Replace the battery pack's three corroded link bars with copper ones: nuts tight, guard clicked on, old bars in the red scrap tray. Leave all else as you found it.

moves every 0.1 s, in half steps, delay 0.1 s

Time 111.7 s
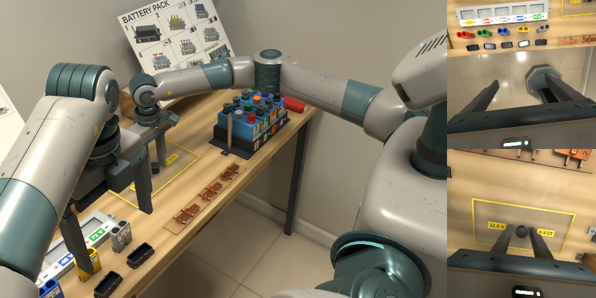C538 R449697476500600500441500419048e532626496 L457630357500600500553500585128e452584276

R501444501
R503436500501502501500
R503432500501514501500
R503422500500530500500
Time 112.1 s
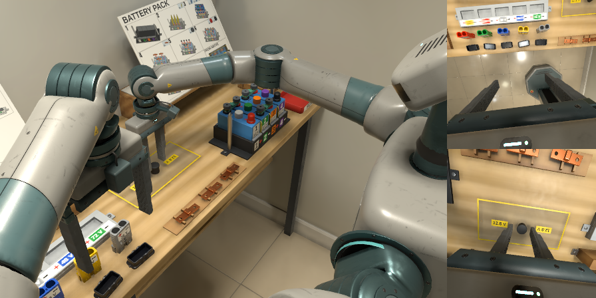C538 R450690476500600500441500419048e533622497 L457630357500600500553500585128e452584276

R503402500500552500500
R504380501500570500500
R517374511500584500500
R532382524500592500486
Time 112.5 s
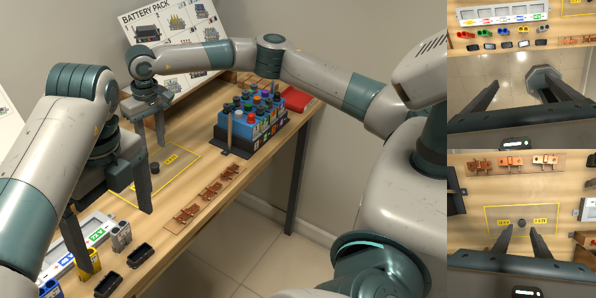C538 R450675476500600500423500436048e533614496 L456630357500600500553500585128e452584276

R561414550500596500500
R586448570500596500500
R604478585499592499500
R613492591499590499500
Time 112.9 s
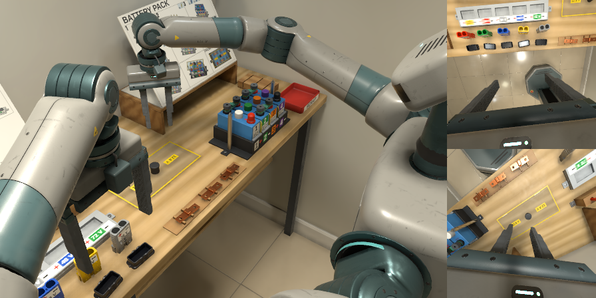C538 R457659483499600501401499485048e540605502 L456630357500600500553500585128e452584276

R616498594499588499500e607498568
R614498592500588497500
R614498592499588499500
R616498591499586499500
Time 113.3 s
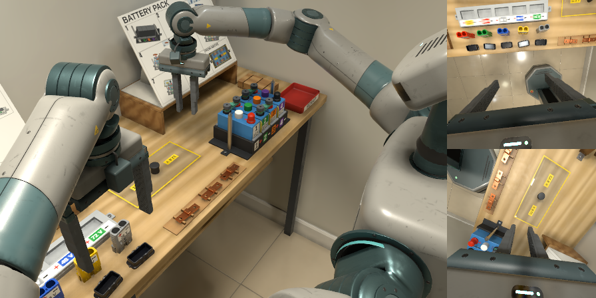C538 R476658498499600500407499536034e559605514 L457630357500600500553500585128e452584276

R611498590499584499500
R606500584500578497500
R587512568501566499500
R565524551501550499500
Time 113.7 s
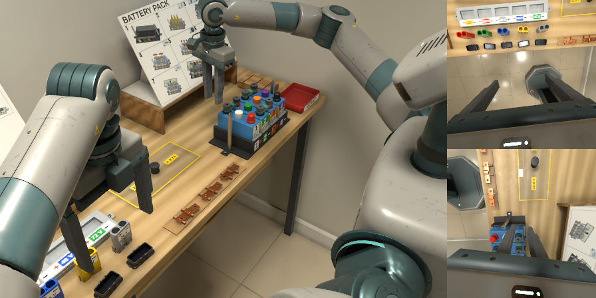C538 R494658513500600500435500576034e578606521 L457630358500600500553500585128e452584276

R538534530501530499500
R520534514
R508524503
R503510500
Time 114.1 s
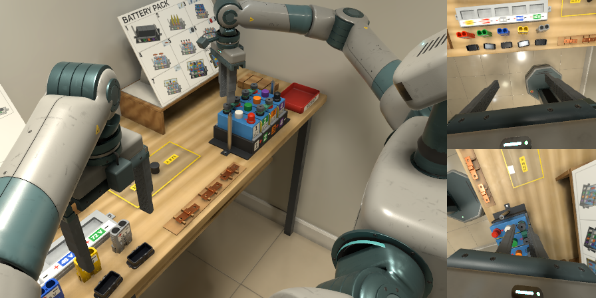C538 R503663520500600500454500589034e587608524 L457630358500600500553500585128e452584276

hold
hold
hold
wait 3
R500498497
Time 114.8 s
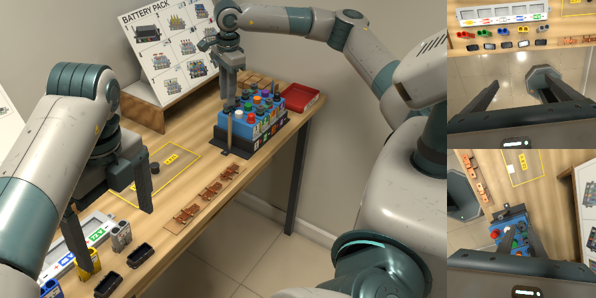C538 R503665520500600500454500589034e587609524 L457630358500600500553500585128e452584276

hold
hold
hold
R501508499
R501516499499500501500
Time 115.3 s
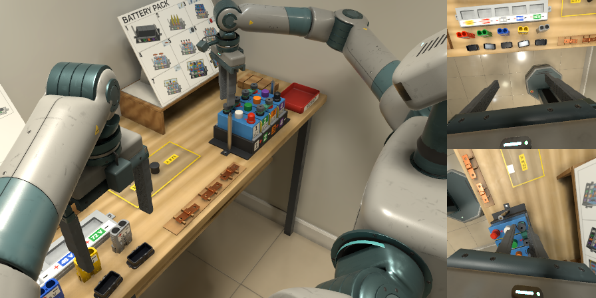C538 R503665520500600500454500589034e587609524 L457630358500600500553500585128e452584276

R501522499
R501522499
R501514499
hold
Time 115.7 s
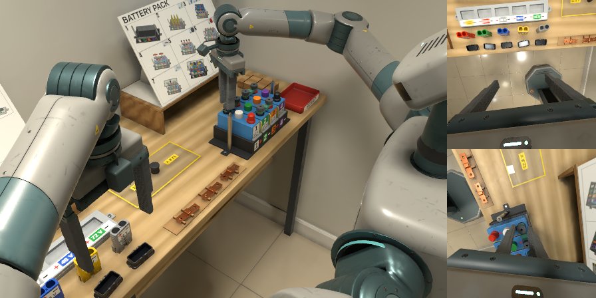C538 R503669520500600500454500589034e587611524 L457630358500600500553500585128e452584276

hold
hold
R501498499500498500466
R501498499500496500500
